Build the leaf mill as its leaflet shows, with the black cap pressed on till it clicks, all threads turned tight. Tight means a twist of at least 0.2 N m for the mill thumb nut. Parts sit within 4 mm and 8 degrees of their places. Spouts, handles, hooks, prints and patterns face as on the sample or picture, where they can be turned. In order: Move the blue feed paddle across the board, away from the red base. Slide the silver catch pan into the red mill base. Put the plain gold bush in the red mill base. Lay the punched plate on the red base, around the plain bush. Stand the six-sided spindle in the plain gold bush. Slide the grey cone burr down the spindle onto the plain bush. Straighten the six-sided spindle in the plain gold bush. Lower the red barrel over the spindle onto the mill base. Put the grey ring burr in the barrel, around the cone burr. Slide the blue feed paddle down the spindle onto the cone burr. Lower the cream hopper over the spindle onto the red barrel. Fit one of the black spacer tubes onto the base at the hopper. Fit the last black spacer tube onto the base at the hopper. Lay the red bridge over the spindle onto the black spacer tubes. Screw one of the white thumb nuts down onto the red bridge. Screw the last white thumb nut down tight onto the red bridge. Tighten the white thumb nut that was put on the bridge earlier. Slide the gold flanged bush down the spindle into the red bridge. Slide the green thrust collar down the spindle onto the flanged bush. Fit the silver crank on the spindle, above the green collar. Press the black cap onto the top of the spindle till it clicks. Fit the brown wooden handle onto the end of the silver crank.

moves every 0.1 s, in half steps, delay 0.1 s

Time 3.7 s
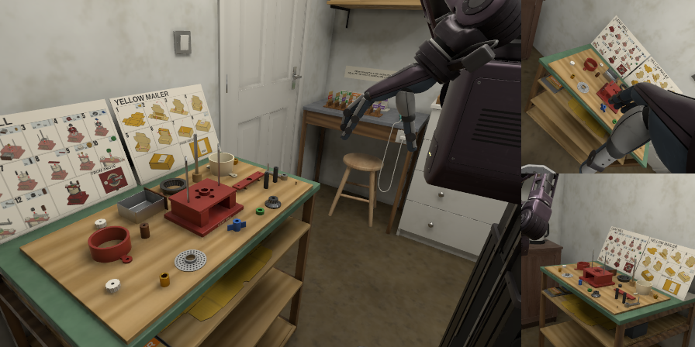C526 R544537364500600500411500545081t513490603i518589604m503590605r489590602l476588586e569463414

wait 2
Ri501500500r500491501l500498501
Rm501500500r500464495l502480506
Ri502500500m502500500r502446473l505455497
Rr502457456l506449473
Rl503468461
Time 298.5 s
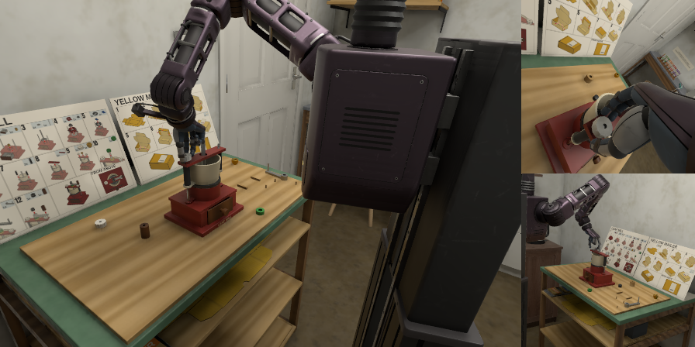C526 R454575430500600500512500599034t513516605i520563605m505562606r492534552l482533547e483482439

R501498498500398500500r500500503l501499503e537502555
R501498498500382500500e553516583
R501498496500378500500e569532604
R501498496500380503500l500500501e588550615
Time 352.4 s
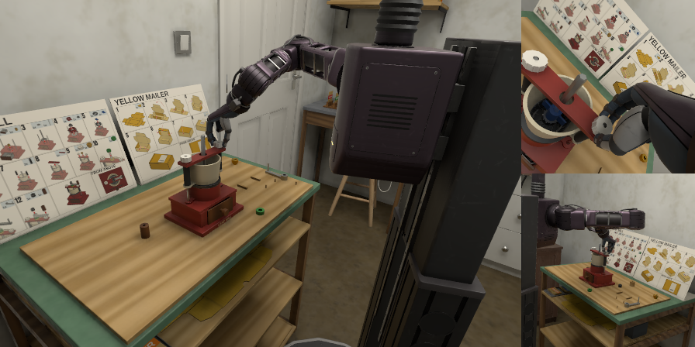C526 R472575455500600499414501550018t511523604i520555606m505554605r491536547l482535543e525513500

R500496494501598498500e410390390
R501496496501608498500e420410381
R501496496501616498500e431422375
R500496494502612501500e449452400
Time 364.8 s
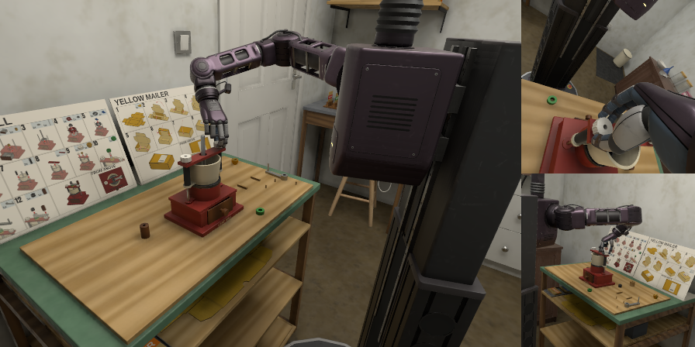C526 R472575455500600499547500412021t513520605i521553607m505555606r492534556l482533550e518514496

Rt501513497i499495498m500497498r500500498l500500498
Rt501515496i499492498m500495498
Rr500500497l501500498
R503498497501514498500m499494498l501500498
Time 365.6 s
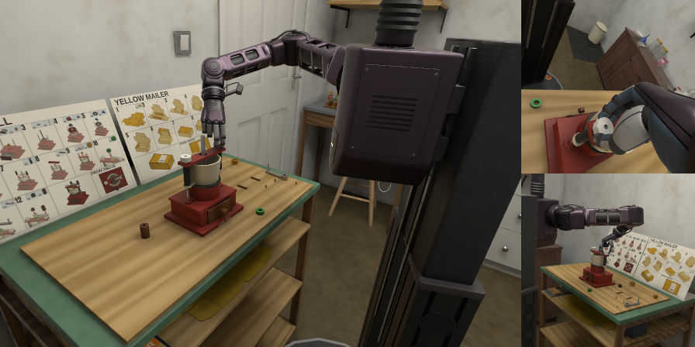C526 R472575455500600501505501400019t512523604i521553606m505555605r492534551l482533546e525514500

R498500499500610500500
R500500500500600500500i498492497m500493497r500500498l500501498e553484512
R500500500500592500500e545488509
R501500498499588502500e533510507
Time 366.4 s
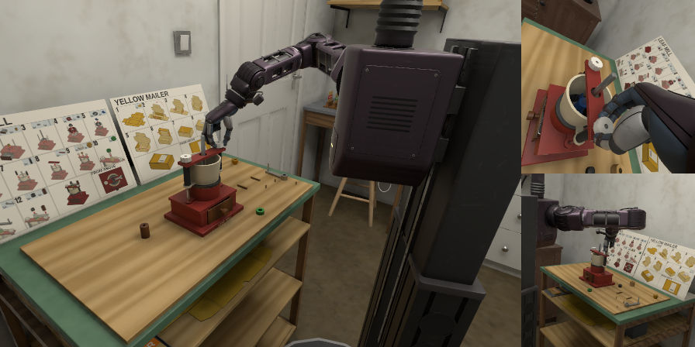C526 R472575455501600499404501472019t513524604i521553606m505556605r492535548l482535543e543515505

R502498501502614501500r500501499
R500500500500616500500e401474465
R501500498501606498500e386420439
R501498498503596500500e387378413
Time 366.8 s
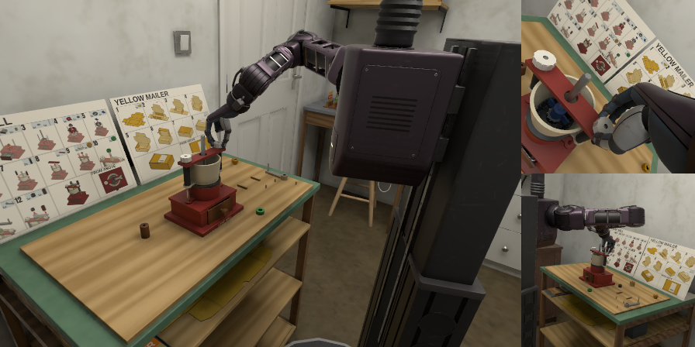C526 R471575455500600498411501546019t513523604i521553606m505556605r492535547l482535543e530514502

R504498501504600498500e394374390
R504498501503612500500e406400382
R504498501503620500500e420426384
R504498501501620498500e439440387
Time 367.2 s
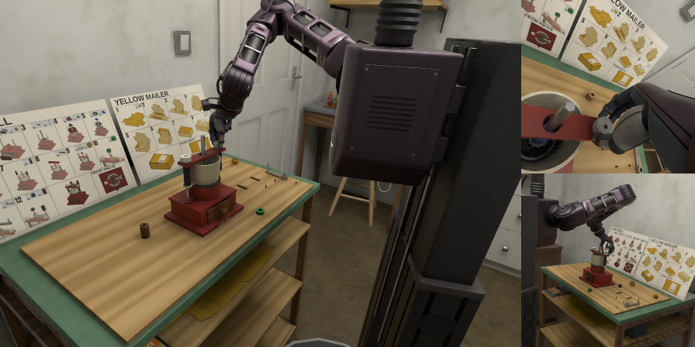C526 R471575455500600499463501593019t514523605i521553606m505555605r492535547l482535543e509492482

R506498500500588500500e461462416
R504498498500546500500
R504498498500512500500
Rm500496498r499501499
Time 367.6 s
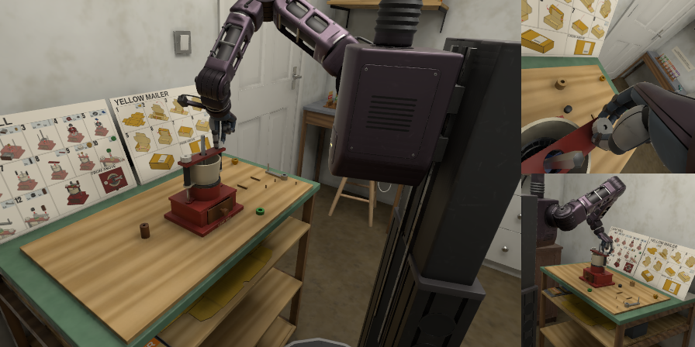C526 R471575456500600500513500599019t514522605i520552605m505554605r492535547l482535543e501483466

hold
Rt500509498i499495499m500497499
Rt500502500i500499500m500499500r501499500
Rt500498500i500501500m500501500
Rt500496500i500503500m500503500
Rt500494500i500509500m500507500r500500501l500500501
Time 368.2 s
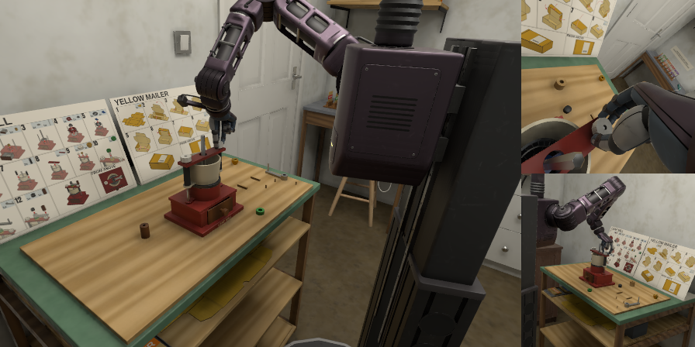C526 R471575456500600500513500599021t514520605i521553606m505555605r492535547l482535543e500483466

R503500497t499495499i499510499r500498502l500499503
Rt499498499i499506499r500499505
Rr500499503l501499504
R500500497500486500500t499501500r499501504l500500503
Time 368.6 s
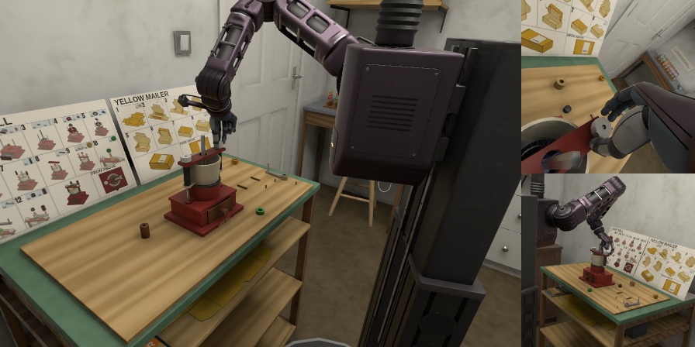C526 R472575456500600500513500599034t513515604i520562605m505562605r492534549l482534545e501484466

R501500498500444500500r499501503
R501498498500404500500e538498548
R503498497500384500500t500501500r500500502l500500501e556516580
R501498496500380500500e573536602
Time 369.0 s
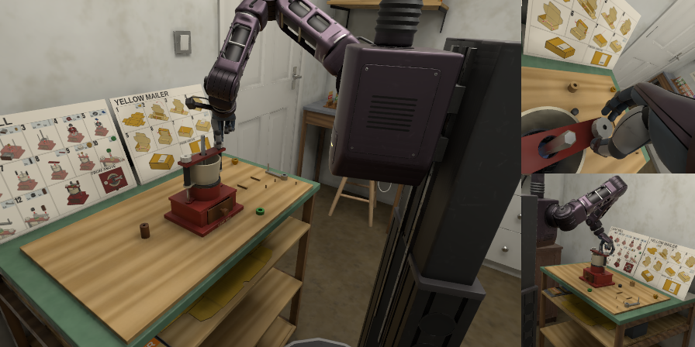C526 R471575456500600500479500598034t512516604i520562605m505562605r491535554l481534548e504483470

R500498497499378502500e593552612
R500498497499380502500r500499501e610564611
R501498496500380503500e621572602
R500498497500384503500e613570577
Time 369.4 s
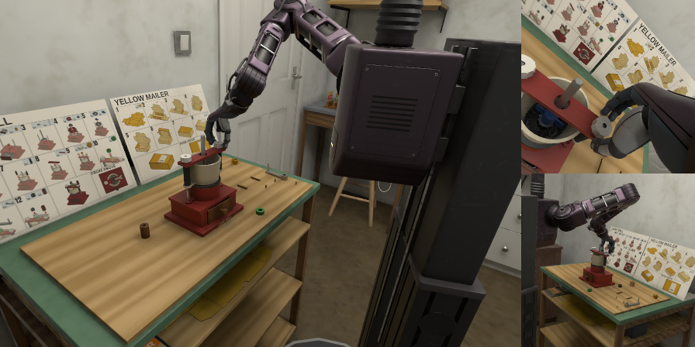C526 R472575455501600499413501550033t513516604i520562605m505562605r492534555l481534549e521492491

R500500497500396503500l501499501
R500500497500406500500
R498498499500414500500
R497498500499422502500e521524510
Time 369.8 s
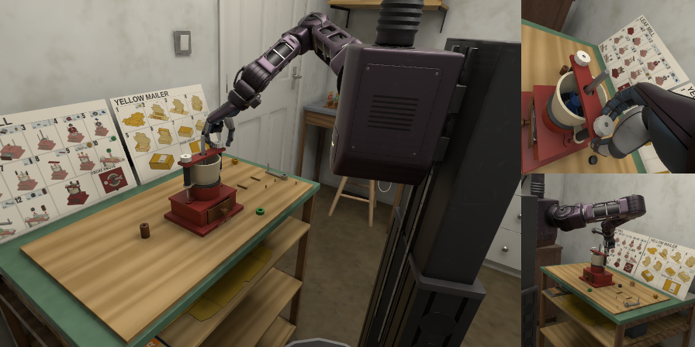C526 R472575455501600501402501479033t513516604i520562605m505562605r492533556l482533550e538502502

R497498500499428502500e511530509
R498500499502426501500e496542507
R500500497500418500500e486552507
R501500496500408500500
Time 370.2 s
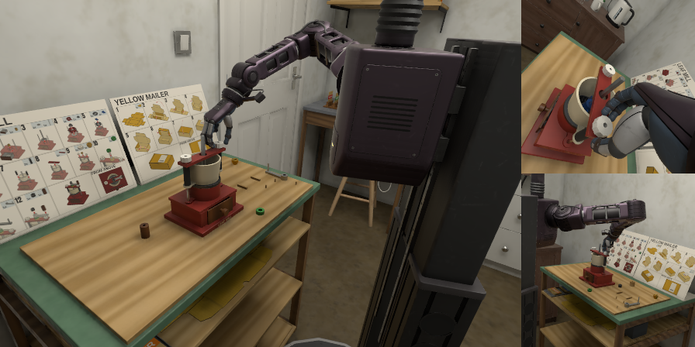C526 R471575456500600501425501434033t513516604i520562605m505562605r492533556l482533550e540508504

R502498494499398502500
R502498494499388502500
R501498496500380500500
R500500497500378500500e408502460
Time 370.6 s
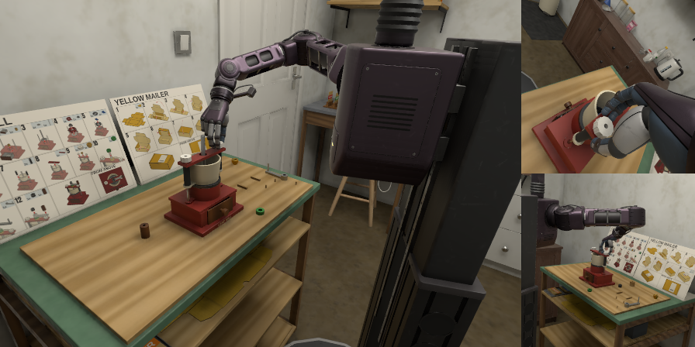C526 R472575455500600500484500401033t513516604i520562605m505562605r492533556l482533550e532514502

R501500496500402500500
R503500497500446500500
hold
R503498500
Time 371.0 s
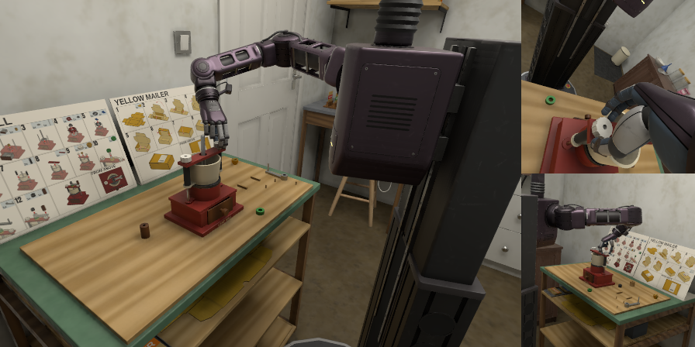C526 R471575455500600499546499411033t513516604i520562605m505562605r492533556l482533550e518515496

hold
Rt500505500i500496500m500495500
hold
hold
